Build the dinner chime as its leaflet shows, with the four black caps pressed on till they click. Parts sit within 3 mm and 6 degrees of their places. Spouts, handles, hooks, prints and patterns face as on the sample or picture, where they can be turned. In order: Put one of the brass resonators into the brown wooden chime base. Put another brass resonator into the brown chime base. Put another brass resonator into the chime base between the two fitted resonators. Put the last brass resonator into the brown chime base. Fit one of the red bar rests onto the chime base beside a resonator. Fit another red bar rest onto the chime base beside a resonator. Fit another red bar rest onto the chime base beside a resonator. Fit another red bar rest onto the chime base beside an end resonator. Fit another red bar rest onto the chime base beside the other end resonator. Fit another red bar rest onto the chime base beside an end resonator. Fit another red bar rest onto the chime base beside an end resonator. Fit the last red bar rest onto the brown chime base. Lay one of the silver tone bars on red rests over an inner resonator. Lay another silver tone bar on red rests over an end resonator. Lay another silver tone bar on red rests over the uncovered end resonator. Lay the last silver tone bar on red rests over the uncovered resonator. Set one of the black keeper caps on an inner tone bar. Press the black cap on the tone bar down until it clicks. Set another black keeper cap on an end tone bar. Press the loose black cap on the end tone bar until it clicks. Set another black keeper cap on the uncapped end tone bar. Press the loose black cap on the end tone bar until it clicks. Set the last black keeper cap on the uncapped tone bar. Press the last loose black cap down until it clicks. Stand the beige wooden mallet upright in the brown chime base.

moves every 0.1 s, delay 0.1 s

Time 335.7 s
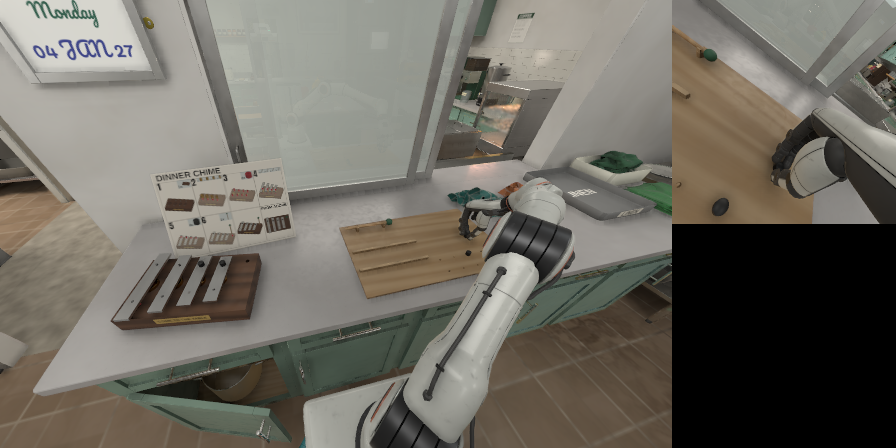C539 R636652425500600500476500597007t521549677i534577679m509578678r486557591l470556582e581568320

R499500499r500500496l501501496
R499498499i498492497m500493497r500500496
R499494499r499501496l500501497
R499490499t502516495r499501496l500501497
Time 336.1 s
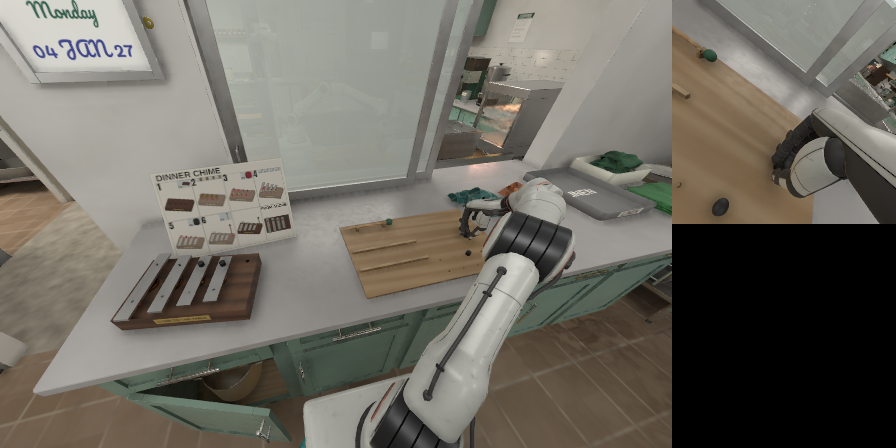C539 R636651424500600500476500597007t521549677i534576679m509578678r486557586l470557578e580568319

R492485498
R479483495m499493496r500501496l500501497
R466481493
R458479491t503515496i498491497r500501497l500501497
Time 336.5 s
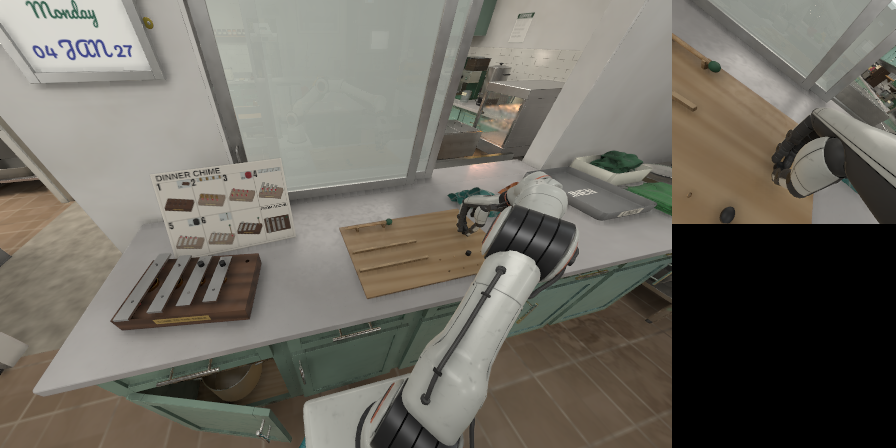C539 R628645423500600500476500597007t521549677i534577679m509578678r486558582l469558574e574560316

R453477491r500502498
R453478490
R451479490
R452479490r499502499
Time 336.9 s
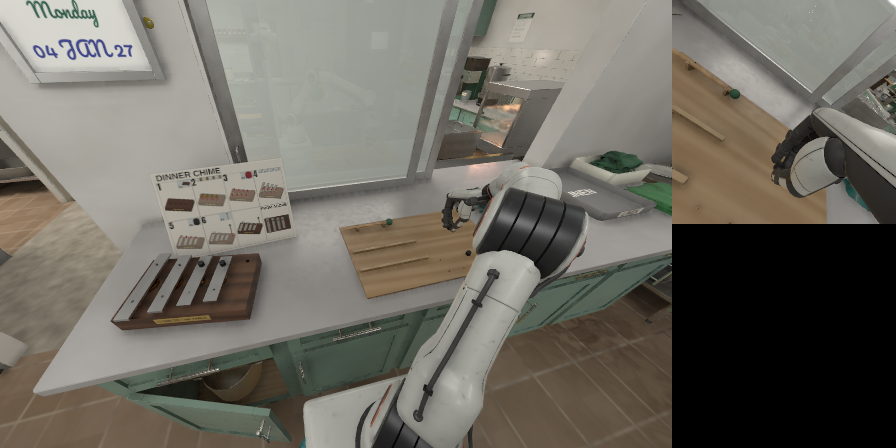C539 R607636419500600501476499597006t521549677i535576679m508578677r486560580l469559572e561548307

R452478491499499501500
R452478490
R452480490
R450481490500499501500
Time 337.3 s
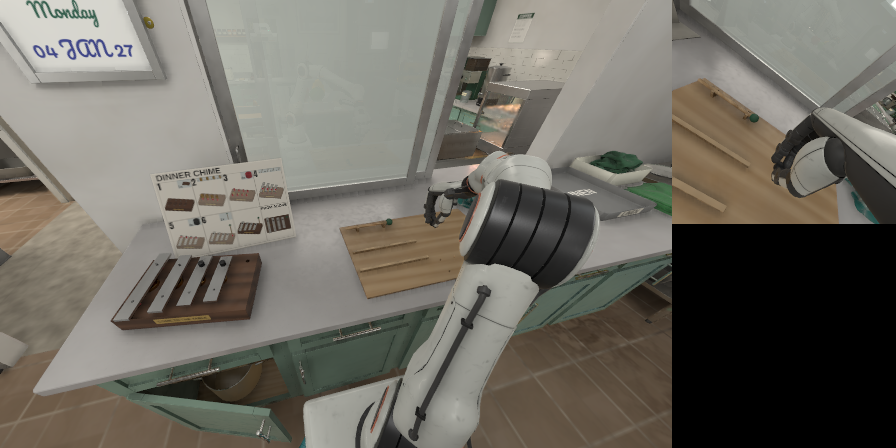C539 R586627415500600500475500597006t521549677i535576679m508578677r486561579l469559572e549540297

R451483491
R451485491499499500500
R450487490
R450490490
